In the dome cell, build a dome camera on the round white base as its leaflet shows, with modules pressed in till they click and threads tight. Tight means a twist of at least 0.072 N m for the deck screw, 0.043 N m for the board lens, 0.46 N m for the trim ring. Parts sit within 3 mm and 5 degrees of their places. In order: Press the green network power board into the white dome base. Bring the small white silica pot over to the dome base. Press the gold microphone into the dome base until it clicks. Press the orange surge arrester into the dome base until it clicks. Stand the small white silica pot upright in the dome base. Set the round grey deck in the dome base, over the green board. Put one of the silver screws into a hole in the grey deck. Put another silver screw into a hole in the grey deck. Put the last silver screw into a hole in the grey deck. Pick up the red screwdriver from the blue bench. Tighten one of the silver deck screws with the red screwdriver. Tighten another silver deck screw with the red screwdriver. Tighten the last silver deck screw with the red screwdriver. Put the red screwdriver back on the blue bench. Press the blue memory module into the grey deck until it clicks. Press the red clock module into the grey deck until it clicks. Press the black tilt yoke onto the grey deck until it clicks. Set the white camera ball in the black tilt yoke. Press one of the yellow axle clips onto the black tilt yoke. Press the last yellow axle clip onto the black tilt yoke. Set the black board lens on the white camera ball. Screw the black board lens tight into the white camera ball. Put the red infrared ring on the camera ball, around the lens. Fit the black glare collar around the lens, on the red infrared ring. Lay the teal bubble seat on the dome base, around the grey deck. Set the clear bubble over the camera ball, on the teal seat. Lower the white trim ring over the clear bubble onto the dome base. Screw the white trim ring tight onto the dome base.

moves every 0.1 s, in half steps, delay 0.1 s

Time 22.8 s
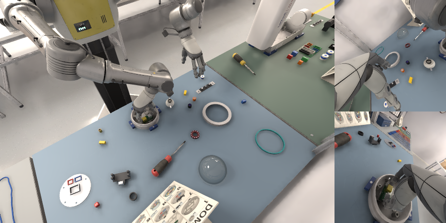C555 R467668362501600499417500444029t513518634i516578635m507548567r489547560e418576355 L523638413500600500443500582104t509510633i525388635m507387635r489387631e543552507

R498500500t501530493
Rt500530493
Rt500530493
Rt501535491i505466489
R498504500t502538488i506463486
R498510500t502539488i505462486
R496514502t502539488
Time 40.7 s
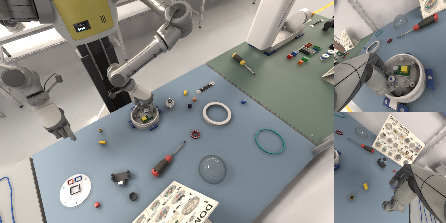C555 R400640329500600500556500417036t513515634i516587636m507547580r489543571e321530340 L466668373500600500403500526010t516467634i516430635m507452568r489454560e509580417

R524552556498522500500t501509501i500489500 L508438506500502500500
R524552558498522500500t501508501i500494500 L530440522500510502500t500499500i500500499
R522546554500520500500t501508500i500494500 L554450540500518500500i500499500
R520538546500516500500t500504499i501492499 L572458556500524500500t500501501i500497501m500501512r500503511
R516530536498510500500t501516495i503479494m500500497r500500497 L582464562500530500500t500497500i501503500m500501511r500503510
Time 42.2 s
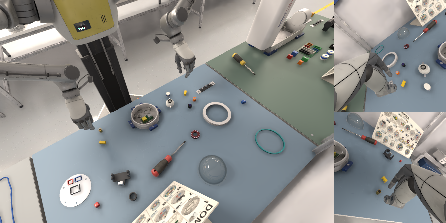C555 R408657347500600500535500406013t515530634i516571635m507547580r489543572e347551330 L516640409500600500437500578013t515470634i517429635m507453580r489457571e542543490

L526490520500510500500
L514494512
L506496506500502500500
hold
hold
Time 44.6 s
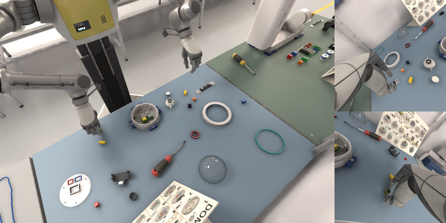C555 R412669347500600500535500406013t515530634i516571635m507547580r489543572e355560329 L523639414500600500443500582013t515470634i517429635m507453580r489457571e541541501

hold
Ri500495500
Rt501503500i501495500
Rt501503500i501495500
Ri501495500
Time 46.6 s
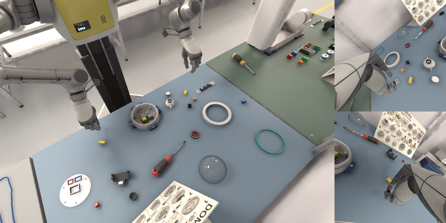C555 R413660347500600500533500406001t516537634i518562635m507548569r489545561e354554329 L522639413500600500443500582013t515470634i517429635m507453580r489457571e541541501

R590454540500524502500t501515495e612492514
R604474548500528502500t501515495e630510520
R608490550500528500500t501515495e630524528
R604500548500528500500t502515495
R590506544500526498500t502515495
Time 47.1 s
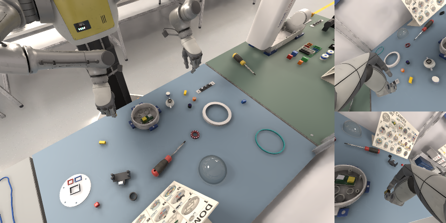C555 R437650357500600500512500401002t516537634i518562635m507549568r489547560e381553334 L523639414500600500443500582013t515470634i517429635m507453580r489457571e541541501

R578510538500522498500
R560516528500516498500
R544520520500512498500
R524520512
R508516506
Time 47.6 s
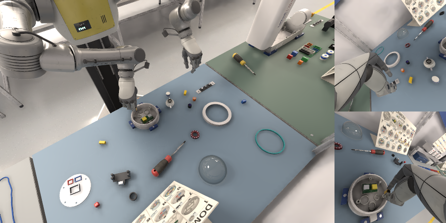C555 R457654366500600500494500400002t516537634i518562635m507549568r489547560e402562342 L523639414500600500443500582013t515470634i517429635m507453580r489457571e541541501

hold
R496502500
hold
R498498500500502500500
R498498500
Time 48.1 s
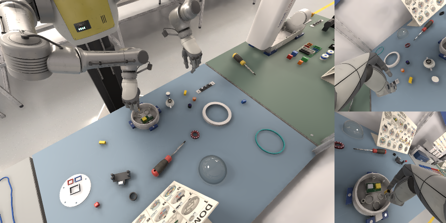C555 R458656367500600500493500400002t516537634i518562635m507549568r489547560e404564343 L523639414500600500443500582013t515470634i517429635m507453580r489457571e541541501

hold
hold
hold
R496498500
hold
R496498500
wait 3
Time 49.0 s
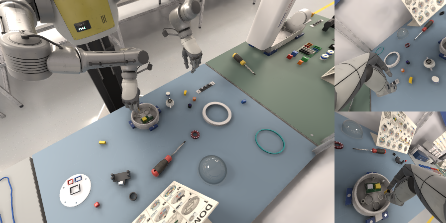C555 R458656367500600500492500400002t516537634i518562635m507549568r489547560e404564343 L523639414500600500443500582013t515470634i517429635m507453580r489457571e541541501

R496518500
R494536500
R496542500
R498538500
R498528502
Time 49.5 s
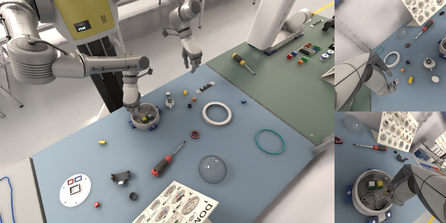C555 R457663367500600500492500400002t516537634i518562635m507549568r489547560e404568344 L523639414500600500443500582013t515470634i517429635m507453580r489457571e541541501

R496516500
R496510500
R496508500500500498500
R498504502
hold
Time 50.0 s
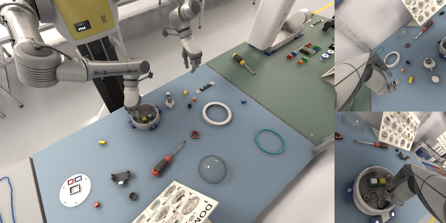C555 R457668367501600500492500400002t516537634i518562635m507549568r489547560e405571344 L523639414500600500443500582013t515470634i517429635m507453580r489457571e541541501

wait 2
R498498502t502508498i501492498
Rt500499500i500499500
R498498504i500501500
Rt500499500
Rt500499500i500500499
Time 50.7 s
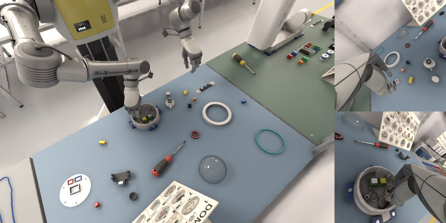C555 R458668367501600500492500400004t516536634i518563636m507549568r489547560e405572344 L523639414500600500443500582013t515470634i517429635m507453580r489457571e541541501

Ri500500499
hold
hold
R496494500
R496488500t500501500
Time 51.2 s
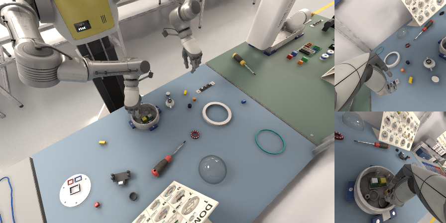C555 R458668367501600500492500400005t516535634i518565635m507549568r489547560e405572344 L523639414500600500443500582013t515470634i517429635m507453580r489457571e541541501

R498484498
R498484498
R496488498i500502500m500499503r500499503
R496492498t500499500i499502500m500498505r500497506
Rm500499508r500497507
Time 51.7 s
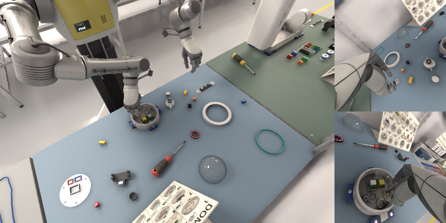C555 R458665367501600500492500400004t516536634i518565635m507548569r489547561e405569344 L523639414500600500443500582013t515470634i517429635m507453580r489457571e541541501

Rm500500505r500498507
Rt500499501i500501501m500500503r500499505
Rm500500502
Rm499500505r500500502
Rt501504500i500496500
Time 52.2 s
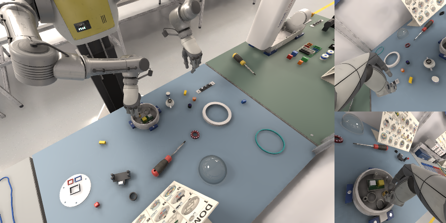C555 R458664367501600500492500400007t516534634i517568636m507547576r489543570e404569344 L523639414500600500443500582013t515470634i517429635m507453580r489457571e541541501

Rt501506500i500493500
Rt501506500
Rt501505500i501493500
Rt501505500i501493500
Rt501505500
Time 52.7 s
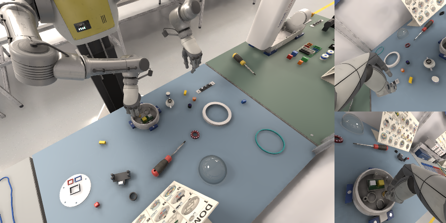C555 R458664367501600500492500400000t517541635i517561636m506547580r489543571e404569344 L523639414500600500443500582013t515470634i517429635m507453580r489457571e541541501

Rt500501500
Rt501512496i502486495m501500498r500500499
Rt501506498i501494498m501500496r500500497
Rt500504499i500498499
Rt501503499i500501500m500500498
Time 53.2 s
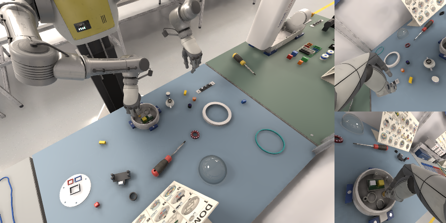C555 R458664367501600500492500400000t517542635i518554635m507547578r489543570e404569344 L523639414500600500443500582013t515470634i517429635m507453580r489457571e541541501

Ri500502500m500500501r500500501
Rt501503499m500500502
Rm500500503r500500502
Rt501504499i500501500
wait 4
Rt501503499
R498500502
R498508502i500502500
R496516500t501504499i500501500
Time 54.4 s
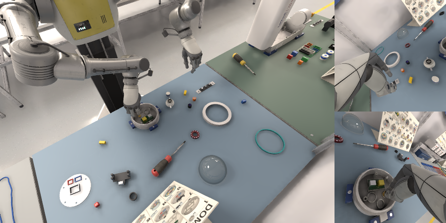C555 R458665367501600500492500400000t517541635i518554635m507547580r489543571e404569344 L523639414500600500443500582013t515470634i517429635m507453580r489457571e541541501

R496514500
R496512500t502509498i501496499
R496514500t507535484i506469482m500500497r500500497
Rt510546474i509459471
Ri509458471m500500496r500500497
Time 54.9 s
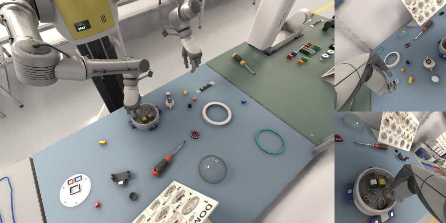C555 R458666367501600500492500400000t517544634i519554635m507547578r489543569e405570344 L522638414500600500443500582013t515470634i517429635m507453580r489457571e541541500

Rm500500497r500500497
Rt506543475m500500497r500500497
Rt506543475m500500497r500500497
R496510500t506543475m500500497r500501497
R496504500t506543475m500500497r500501497
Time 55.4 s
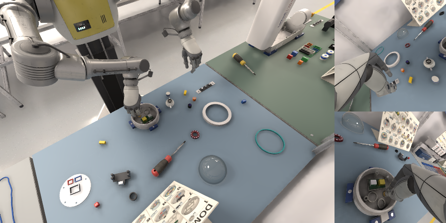C555 R458666367501600500492500400000t518545634i518554635m507547573r489543564e405570344 L523639414500600500443500582013t515470634i517429635m507453580r489457571e541541500

R496498500t506543475m500500497
R496492500t506543475m500500497r500501498
R496488502t506542475i509459473m500501497
Rt506543475i510457471r500501499
R498494502t506540477i509460475r499502499
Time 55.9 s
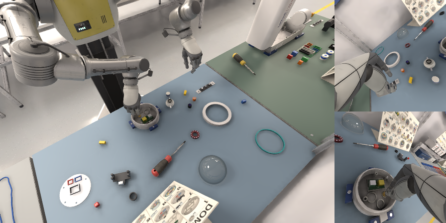C555 R457664367501600500492500400000t518546634i518555635m507548568r489545561e404569344 L523639413500600500443500582013t515470634i517429635m507453580r489457571e541541501

Rt505539477
Rt505537480i508462478r500501500
Rt505537480i508462477m500500501
Rt505536481i508463478r500499501
Rt507532483i507466481
Rt506527487i506472486m500501498r500501498
Rt504521490i504478490m500501497
Rt503515492i503484493
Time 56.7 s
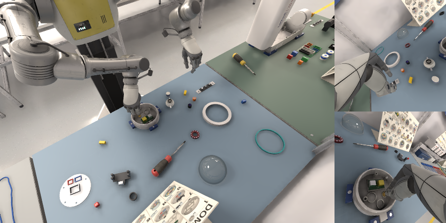C555 R458664367501600500492500400000t518546634i518555636m507549568r489546561e404569344 L523639414500600500443500582013t515470634i517429635m507453580r489457571e541541501

Rt502509495i502491496m500501497r500501498
Rt501502498i501499499
R496492500t501502499i501500500m500499502r500499501 L500504496500494500500t500502500i500498500
R496480500t500502499m500498505r500498504 L502516486500484500500
R488466494500496500500m500498506r500498505 L508532472500474500500
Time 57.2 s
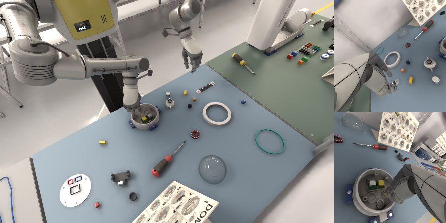C555 R457664367501600500492500400000t517543633i519556635m507550565r489547558e404569344 L523639413500600500442500581014t515470634i517429635m507453580r489457571e541541500

R474454484500492500500m500499505r500499504 L512548458500462500500
R450452468500484500500r500499503 L514554452500456500500e506544402
R426456452500476500500m500500502 L514552454500456498500
R408462442500470500500i500498499m500500502 L510544462500462498500
R400466438500468502500r500500501 L506534470500468498500
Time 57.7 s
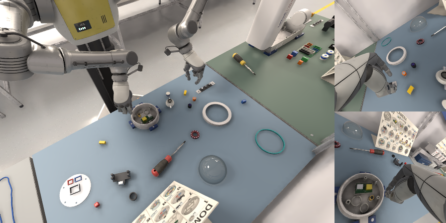C555 R448653360501600500504500400000t517543633i519557636m507548572r489545564e392557337 L527651403499600500419499558016t515472634i517427635m507453580r489457571e543550480

R400468438500468502500 L506524480500478498500
R402470438500468502500 L504514488500486498500
R402470438500468500500 L502506494
R402472438500468500500 L498502498
R408472442500470500500t501503499
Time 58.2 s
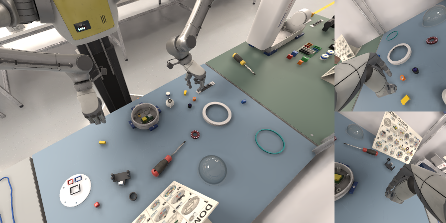C555 R423645343500600500533500406000t517543633i519557635m507548573r489545565e355543331 L529657398500600500409499542016t515472634i517427635m507453580r489457571e542557470

R418476448500474500500i500497499
R432480456500478500500
R448482464500482500500 L500500502500498500500
R462486476502488500500
R474492486502492500500
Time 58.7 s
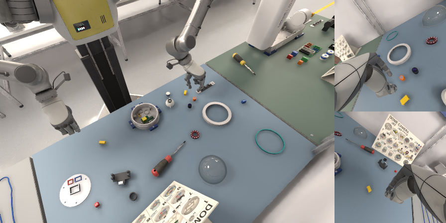C555 R403640330500600500554499416000t517543633i519557635m507548573r489545565e321535338 L528657398500600500409500542016t515472634i517427635m507453580r489457571e542557470

R486494492500496500500 L500498502
Re504494500
hold
hold
hold
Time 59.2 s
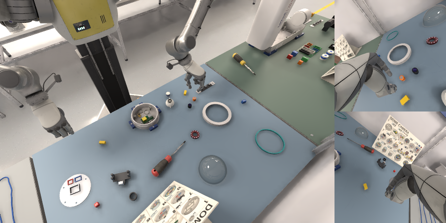C555 R399638328500600500557500418000t517543633i519557635m507548573r489545565e316533341 L529657398500600500409500542016t515472634i517427635m507453580r489457571e542557470

hold
hold
R502498504 L502498502
hold
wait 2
L500512484
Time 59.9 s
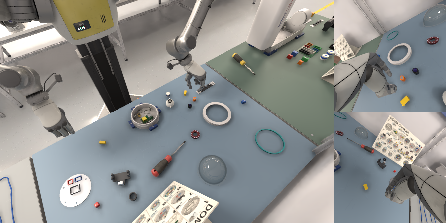C555 R400638328500600500557500418000t517543633i519557635m507548573r489545565e317534341 L529657398500600500409500542016t515472634i517427635m507453580r489457571e542557470

L502528470498500498500
L500540470
L500544480
L500536492
L500524500
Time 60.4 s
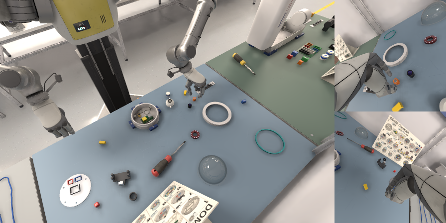C555 R400639328500600500557500418000t517543633i519557635m507548573r489545565e317534341 L529665392500600500409500542016t515472634i517427635m507453580r489457571e541563464

Rt501504499
L498502502
hold
R500500502 L500500502
hold
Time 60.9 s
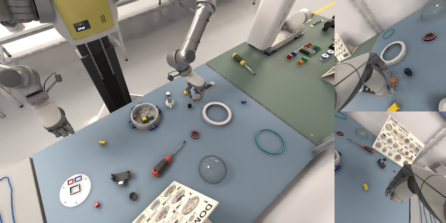C555 R400638328500600500557500418000t518544633i519557635m507548573r489545565e317534341 L529669391501600500409501542016t515472634i517427635m507453580r489457571e540565463

hold
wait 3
Lt501497500i500502500
Rt500503499 Lt501496500i500504500
hold
Lt501497500i500504500
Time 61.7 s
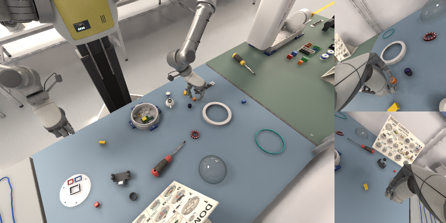C555 R400639328500600500557500418000t518544633i519557635m507548573r489545565e317534341 L530669392501600500409501542013t515470634i517429635m507453580r489457571e541565463

Lt500497500i500504500
Li500504500
Lt500497500i500504500
Lt500497500i500505500
Lt500501500i500501500
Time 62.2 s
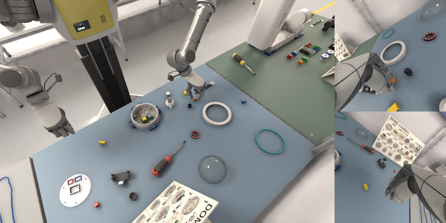C555 R400639328500600500557500418000t518544633i519557635m507548573r489545565e317534341 L530669392501600500409501542006t516466634i517434636m507453580r489457571e541565463

Lt500494498i501507497m500500499r500500499
Lt501487496i502513495m500500496r500500497
Lt502483494i503515494
Lt501484495m500500497r500500497
Lt501484495m500500497r500500497
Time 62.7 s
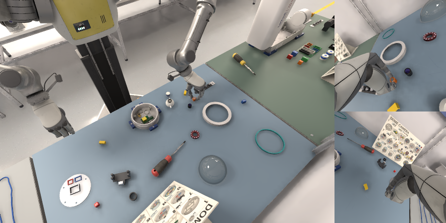C555 R400639328500600500557500418000t518544633i519557635m507548573r489545565e317534341 L530669392501600500409501542004t516465633i517436635m507453576r489457568e541565463

Lt501488496i502512496m500500497r500500497
Lt500493498i500507498m500500497r500500497
Lt500494499i500505499m500500497r500499497
L500494502t500494499m500500497r500499497
L500486502m500500497
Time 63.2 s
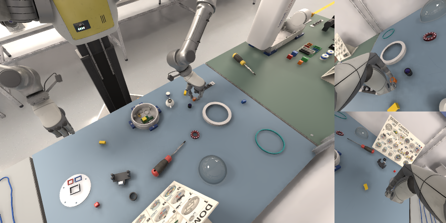C555 R400639328500600500557500418000t518544633i519557635m507548573r489545565e317534341 L529669392501600500409501542005t516465634i517435635m507453572r489456563e541565463

L498468502m500499497r500499498
L494446502500498500500
L476434498500490500500
L450432490500478502500t501493498i501507498r500499500
L426444484500468500500t501491497i501509497r500499499
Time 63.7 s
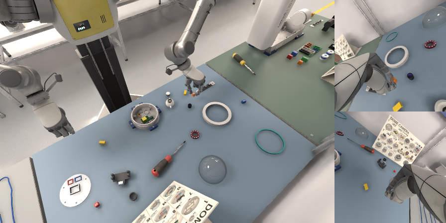C555 R400639328500600500557500418000t518544633i519557635m507548573r489545565e317534341 L526657391501600499407501537006t516465634i517435635m507452569r489455561e541560464

L410462480502460500500t501490497i502511496e464500408
Ri500498500 L402480476502456500500t501488497i502512496
Rt500502499 L400490476502454500500t501486496i502513495
L398496480502454500500t501484495i502515495m500500499
L398500480502454502500t501485495e434528402
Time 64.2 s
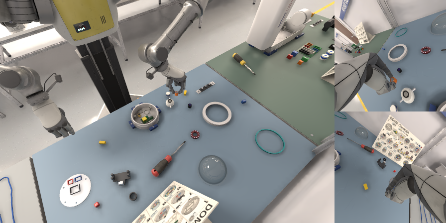C555 R400639328500600500557500418000t517543633i518557636m507548573r489545565e317534341 L503650385501600499400501500005t516465634i517436635m507452568r489454560e532561443

Rt501503499 L398502480502456502500t501485495e422504400
Ri501497499 L400500480500456500500t501485495e412482402
L402500480500456500500t501485495e408484410
L404502480500456500500t501485495e412496424
Ri500498499 L410504482500458502500t501485495e424512440
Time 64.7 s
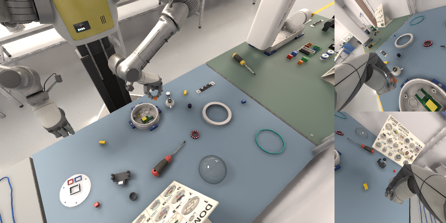C555 R400639328500600500557500418000t517543633i519556636m507548573r489545565e317534341 L477650379501600500408501461004t516464634i517436635m507452568r489454560e512561419

L422510484500464502500t501485495e430508452
L438516488500470502500t501485495e440506462
L452518492500478502500t501485495
L468518496500486502500t501485495
Rt501504499i500497499 L484516498500492502500t501485495
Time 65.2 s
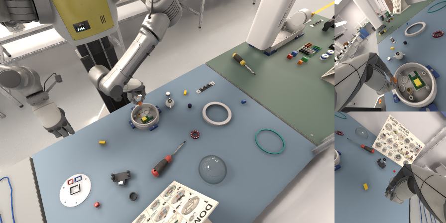C555 R400639328500600500557500418000t517543633i519556636m507548573r489545565e317534341 L459654375500600500422500437004t516464634i517436635m507452568r489454560e495563407

L494512502t501488496i502513495
Lt500493498i501508497
Lt500495498i501506498
hold
Lm500500501r500500501
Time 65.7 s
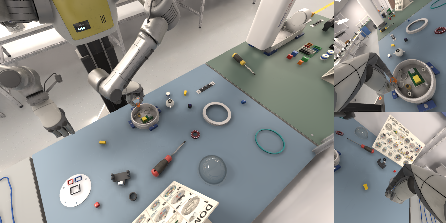C555 R400639328500600500557500418000t518544633i519556636m507548573r489545565e317534341 L458656375500600500424500435006t516465634i517436635m507452568r489454560e493566406

hold
hold
L504516502498500498500
L506534500496500496500
Rt500503499 L504540502496500496500
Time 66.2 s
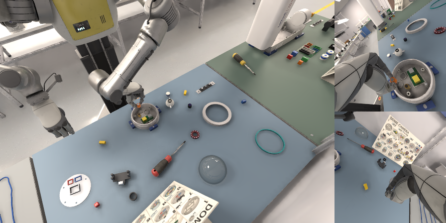C555 R400639328500600500557500418000t518544633i519556636m507548573r489545565e317534341 L458659375501600500424500435006t516465633i517436635m507452568r489454561e493566406

L502538502t501492498
Ri500498499 L502528504t501493499
L500518504t501493499
L500512504t501494499
L500508502
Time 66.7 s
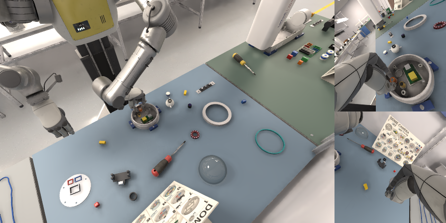C555 R400639328500600500557500418000t518544633i518557635m507548574r489545565e317534341 L459667375502600498424501435006t516465634i517436635m507452568r489454561e491573405

L500504502
Lt501493498
hold
hold
Lt500497499i500503499
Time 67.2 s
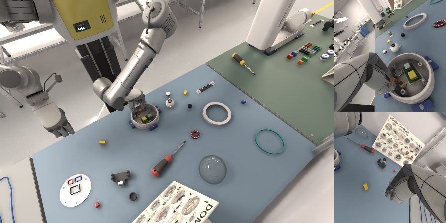C555 R400639328500600500557500418000t518544633i518557635m507548574r489545565e317534341 L459668375502600498424500435005t516465634i517436635m507452568r489454561e491573405

L498498500t500501500i500501500
Li500499500
Lt500501500
Lt500501500i500500499
Lt500502500i500499500
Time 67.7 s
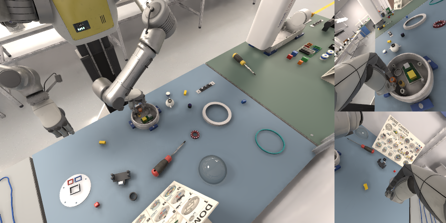C555 R400639328500600500557500418000t518544633i518557635m507548574r489545565e317534341 L458668374502600498424500435007t516466634i517434635m507452569r489454561e490573405

hold
Ri501497499 Lt500501500
hold
hold
L500494504
Rt499494500i499503501m500499507r500499506 L500488502
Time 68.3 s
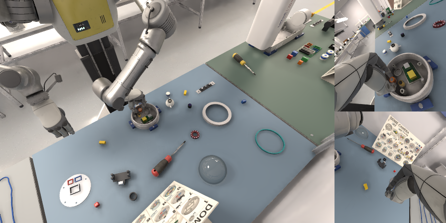C555 R400639328500600500557500418000t518544633i519557635m507548574r489545565e317534341 L458668374502600498424500435009t516467634i517432635m507452569r489454561e490573405

Rt499497501i499502501 L502484502
Ri499501501r500499505 L504482502i500499500m500500502r500501504
Rt500499501i500499500 L502486502m499499505r500501506
Rt500501500i500498499 L500490502m499501505r500501506
Rt500502500i500498499 Lm500503506r500501505
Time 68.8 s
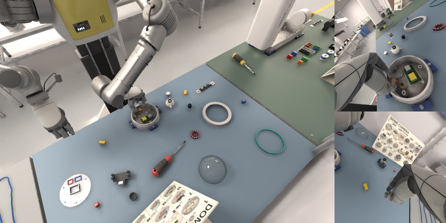C555 R400639328500600500557500418000t517540634i518558636m507547580r489543571e317534341 L459664374502600498424500435010t516467634i517432635m507451572r489455566e491571405

Ri500499500 Li500499500m500502505r500502504
Rt500502500i500499500 Lm500501504r500501503
Rt500503500 Li499500500
Li499502500m500499503r500500501
Rt501504500i500498499 Lt500497501i500505500
Rt501515494i503483493m500500498r500500499 Li501505500
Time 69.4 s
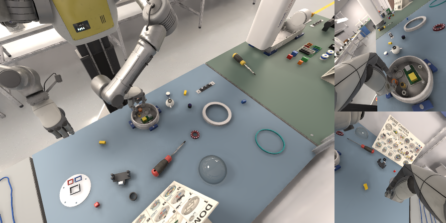C555 R400639328500600500557500418000t517543634i518557636m507547580r489543571e317534341 L459664374502600498424500435009t516467634i516431636m507454578r489456571e491571405

Rt504530485i507467483m500500496r500500497 Lt501496500i501506500
Rt502524489i505474488 Lt501495500i501505500
Rt503513494i503484493m500500496r500500497 Lt501495500i500505500
Rt501504498i502493498m500500497r500500497 Lt501496500i501505500
Rt500500499i501498499m500500497r500500497 Lt501495500i501505500
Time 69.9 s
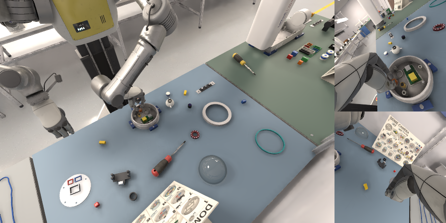C555 R400639328500600500557500418000t518544634i518555635m507547576r489543568e317534341 L459664374502600498424500435000t517462635i518439636m507453580r489457571e491571405

Rm500500497r500500497 Lt501495500i501505500
Rr500501498 Lt501495500
Rm500501499 Lt500496498i500506498
Ri500501500r500501500 Lt502482493i503520492m500500498r500500498
Rm500501501 Lt501489496i501510496m500500496r500500497
